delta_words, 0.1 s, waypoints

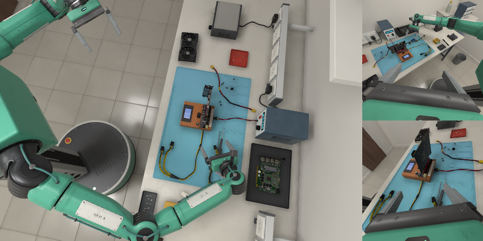R 150 998 162, -26 60 76, 96 10 25, 110. L -277 680 493, 47 63 -63, -82 3 -58, 110. Camera 1116, 0 96 27, 100 0 0

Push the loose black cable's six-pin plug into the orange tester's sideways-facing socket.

R right 7 down 12 near 5 tipnear 1 ccw 1 tipright 2 L right 0 tipaway 0
